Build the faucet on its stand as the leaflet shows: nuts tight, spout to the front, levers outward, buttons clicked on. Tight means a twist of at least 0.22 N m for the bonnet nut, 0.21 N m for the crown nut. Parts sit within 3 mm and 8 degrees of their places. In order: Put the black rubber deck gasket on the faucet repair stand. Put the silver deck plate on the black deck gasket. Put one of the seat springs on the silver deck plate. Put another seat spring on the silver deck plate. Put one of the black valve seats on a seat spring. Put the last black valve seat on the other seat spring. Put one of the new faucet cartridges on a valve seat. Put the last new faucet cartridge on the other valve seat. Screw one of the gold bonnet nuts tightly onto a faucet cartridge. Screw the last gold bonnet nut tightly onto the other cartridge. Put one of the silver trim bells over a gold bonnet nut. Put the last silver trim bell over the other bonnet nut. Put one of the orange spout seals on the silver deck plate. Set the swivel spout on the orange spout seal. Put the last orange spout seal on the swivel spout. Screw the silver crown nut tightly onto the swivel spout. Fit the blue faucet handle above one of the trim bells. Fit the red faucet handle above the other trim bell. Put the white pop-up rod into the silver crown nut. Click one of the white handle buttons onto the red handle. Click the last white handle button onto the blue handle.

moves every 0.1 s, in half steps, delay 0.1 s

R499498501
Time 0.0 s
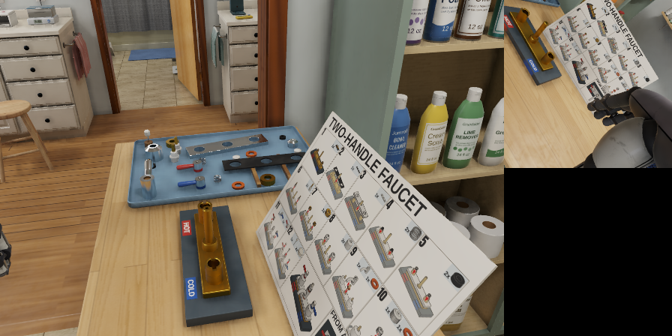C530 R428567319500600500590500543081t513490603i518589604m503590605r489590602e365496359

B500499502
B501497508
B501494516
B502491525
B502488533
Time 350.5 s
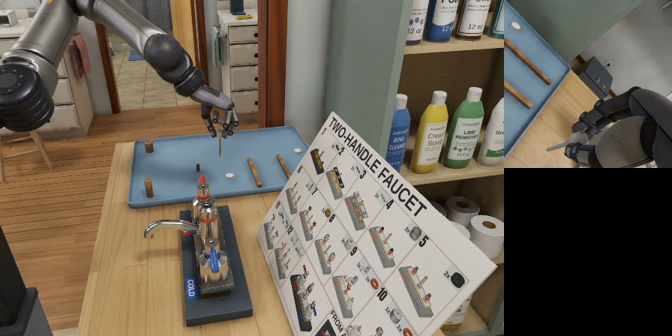C530 R482593445500600501600500497009t513529605i520550605m506551605r492536548e403529487

R497476381499582499500e539530508
R491476381499584499500e545536508
R486474380499584499500e552538504
R484474379500584500500e564540499
R484474379500584500500e574544492
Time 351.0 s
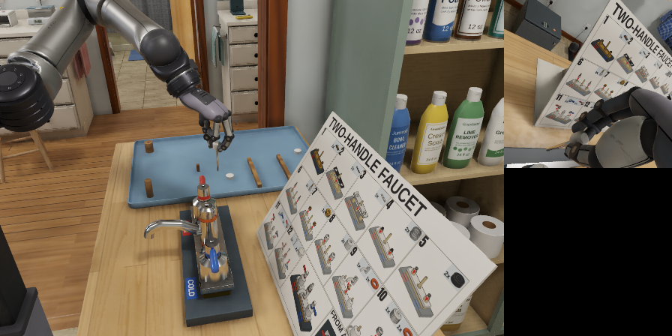C530 R481588420500600501581500441009t513529605i520550605m506551605r492536548e412535488

R484476382500582500500e583546484
R484478385499580499500
R486490402499568499500
R488514427499550499500
R492526456500530500500
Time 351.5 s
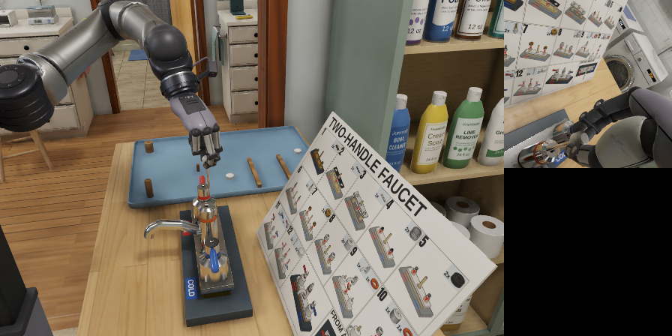C530 R480586402501600501548500412009t513529605i520550605m506551605r492536548e427542484

R494524478
hold
hold
hold
hold
R497504503496500498500
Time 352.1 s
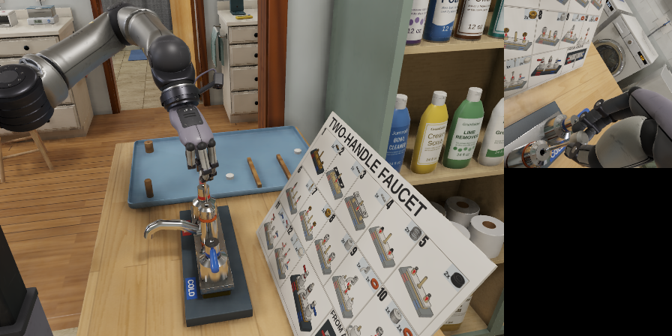C530 R479589399501600501542500409009t513529605i520550605m506551605r492536548e429544483

R497506506493500498500
R497510506
R497512506
R497512503
R497516500
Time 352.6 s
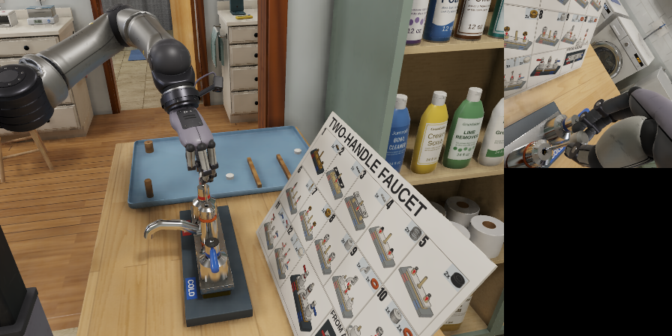C530 R479591399501600498542497410009t513529605i520550605m506551605r492536548e428545484

R497524500
R497534500
R497546500
R497554500
R497552500
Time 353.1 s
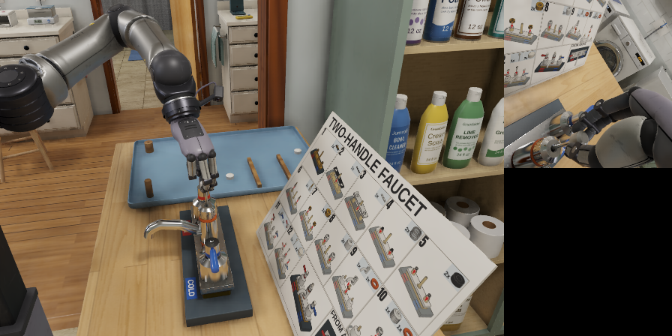C530 R479597399501600498542497410009t513529605i520550605m506551605r492536548e429545484

R497544500
R497528500
hold
hold
hold
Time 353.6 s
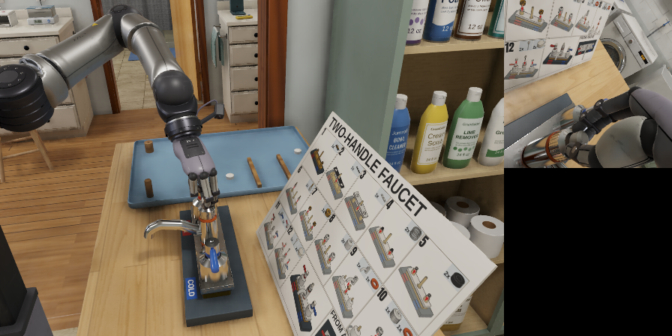C530 R479604399501600498543497410009t513529605i520550605m506551605r492536548e429545484

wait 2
Rt500507498i500497499m499496499
Rt500503500i500499500m500499500
R499500501500502500500t500499500i500501500m500501500
R499498501t500498500i500502500m501502500
R499488501500500500500t500497500i500503500m500503500e500510503
R497476500t500496500i500504500m500504500
R497466500500498500500t500494500i500505500m500505500r500499503
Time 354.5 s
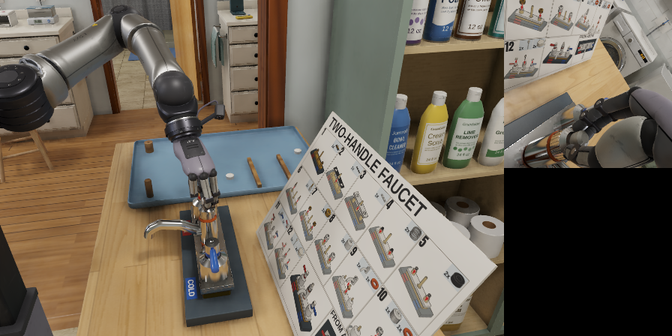C530 R479603400501600498542497409015t513526605i520553605m506554605r492536548e429546484

R497464500m500503500r500499504
R497474500r500499504
Rt500499500r500499504
Rr500499504
hold
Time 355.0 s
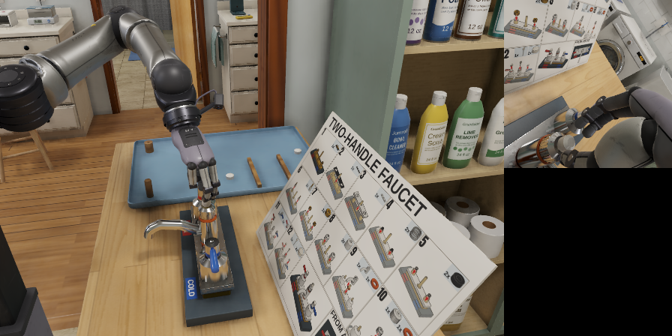C530 R479599399501600498543498410024t513521605i520557605m506557605r492534553e429546484

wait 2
Rt500497500i500505501m499497498
Rt500488501i498515502m498486488
Rt500477500i496525500m499479472
Rt500473499i496526498m500485467
Rt500479497i495518496m501493471
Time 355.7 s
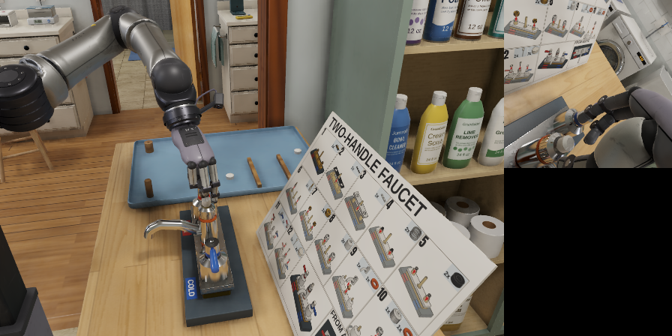C530 R479598399501600498543498410039t512506606i518576607m504539586r492534555e429546484

Ri496508498m501498486
Rm501498494
Rm500500497
R499498501t500504501i499494501m500501497
R501494516500498500500t500510499i499489497
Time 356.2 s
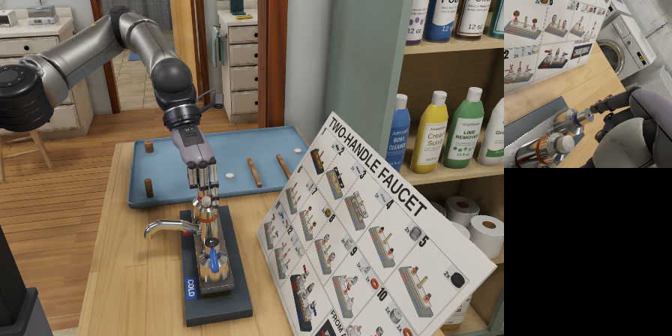C530 R479598399501600498543498410060t512490603i513589604m505536564r492534555e429546484

R501492537500494500500t501515494i500486491
R504506572500488500500t500515488i500487487
R505526606500484500500t500511488i501490490
R508548633500480500500t500511492i501490495e413532550
R509562646501478501500t500505499i500501500e407540549
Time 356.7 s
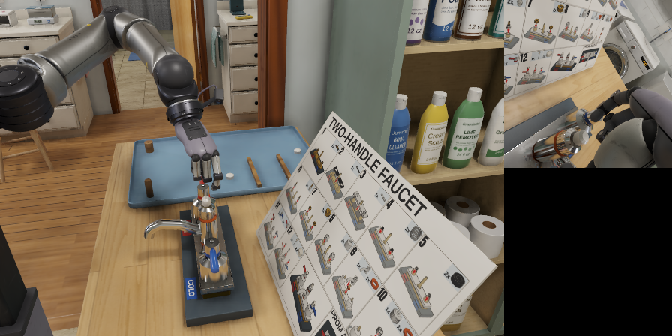C530 R480600410501600498548498412030t513509593i513568592m505537562r492534555e419548490

R508568652501478501500t500503499i500495499m500500499r500500499e410546541
R508570655503476500500t500504499m500500501r500500501e414546533
R508570655503476500500t500502498m500500499r499500500e417544527
R508568655503476500500t500500499m500500501r500500501e428546519
R508568655501476501500i500499500e436552515
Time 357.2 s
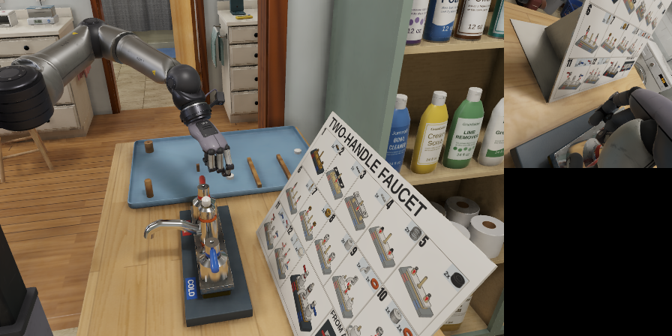C530 R482613439501600498561498420021t513516590i514562591m505537562r491534555e402557497

R508568655501476501500t500501500i500497500m500500499r500500499e447552510
R507570650501478501500t501503500i500499500m500500499r500499500e457554506
R507572642503478503500t500502500i500498500r500500499
R505572612i500501500m500500501r500500501
R502568574503488500500
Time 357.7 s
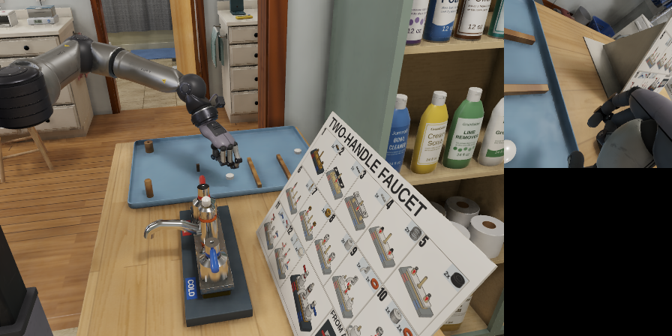C530 R484628470500600499572499431019t513517590i514560591m505537562r492534555e394567498

R500552538e499534499
hold
R498512504
Rt501500500
hold
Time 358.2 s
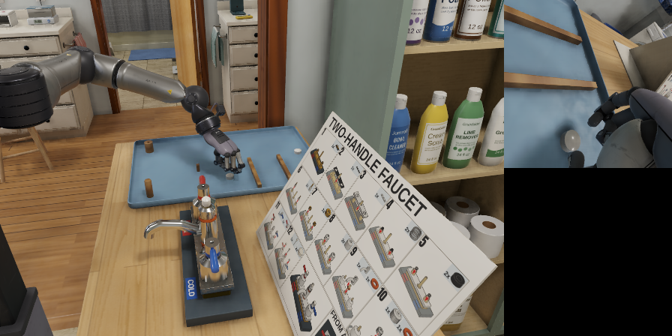C530 R484635475500600500574500433019t513517590i514561591m505537563r492534556e393571498

hold
R499508499
R499518496
R499526496
R500526497
R499520499
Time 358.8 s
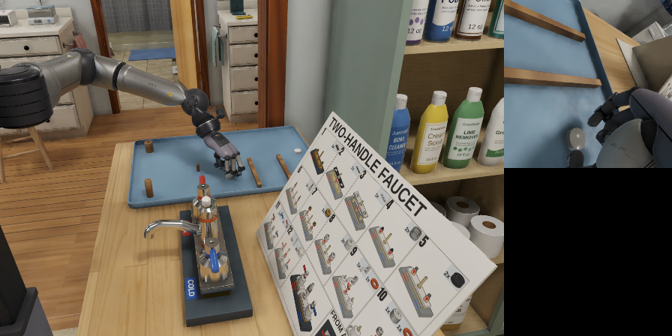C530 R484637475500600500574500433019t514517590i514561591m505537563r492534556e394572498

hold
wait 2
R499498499
hold
Rt500504500i500496500
Rt500505500
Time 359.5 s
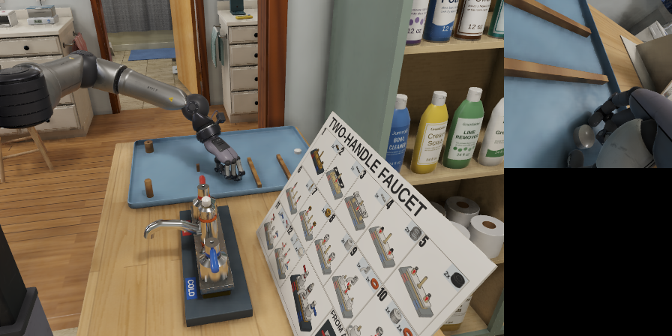C530 R484640475500600500574500433018t514518590i514560591m505537563r492534556e394573498

Ri500496500
Rt500503500i500496500
Ri500496500
Rt500502500i500496500
Rt500502500i500495500
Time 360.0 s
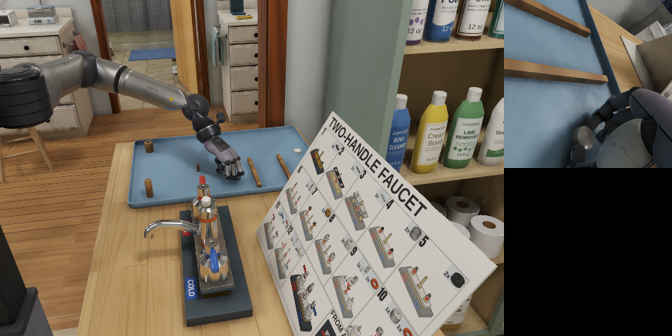C530 R484640475500600500574500433010t514523591i515554591m505537563r492534556e394573498

Rt500499500i500499500
Rt500501499i500498499m500500499r500500499
Rt501504498i501496498m500500497r500500497
R499496499t501506497i501495497
R499486499t501505498m500500497
R499468499t500506499i501494498m500500497r500500498
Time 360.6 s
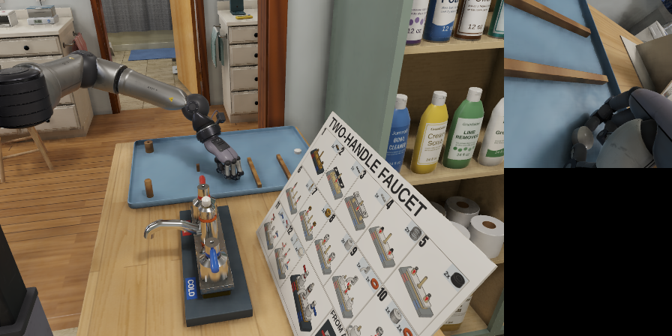C530 R484639475500600500574500433008t515524590i515553591m505537560r492534553e394573498

R499442499r500500498e491474502
R498416491500502500500m500500497r500500498e494460503
R492400464500504500500i501493497r500500498e490448501
R485396433500508500500e497438500
R478406396500510500500t501506497m500500498r500500498e503436497
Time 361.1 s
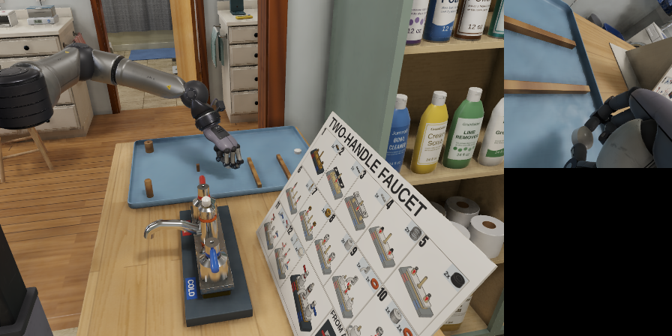C530 R484627473500600500574500432008t514524591i515553592m505537556r492534550e393565498

R475424371500514500500
R471436356500516500500
R470444351500516500500t500506498m500501498r500501498e537442490
R469446350499516501500
R469446350497516500500
